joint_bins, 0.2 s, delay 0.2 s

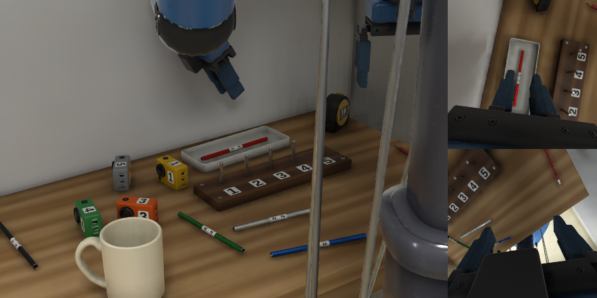R joints -21 9 105 0 -114 21, 455 -73 200, 0 0 -100, 0 -100 0, 94. L joints 7 23 68 28 -78 112, 627 179 133, 26 -43 -86, -85 -53 0, 26. Torso joints 816. Base. Camera -642 238 583, 91 -3 -41, -5 -100 -2

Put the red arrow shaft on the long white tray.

done
